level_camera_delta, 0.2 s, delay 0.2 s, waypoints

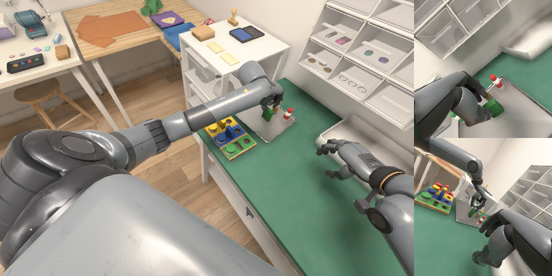R 355 474 233, -5 95 31, -13 -32 94, 44, tips 17 17 124, 26 77 125, 6 77 125, -15 77 121. L 254 524 509, 10 99 5, -85 12 -51, 26, tips 17 -26 124, 25 -68 125, 6 -68 125, -13 -40 67. Base. Camera 610, 0 83 56, 100 0 0

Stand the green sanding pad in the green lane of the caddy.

R500501500t500500500i500499500m500500500r500499500 L508516504499500502499t499500500i500502500m500500500r500500499 B500500501
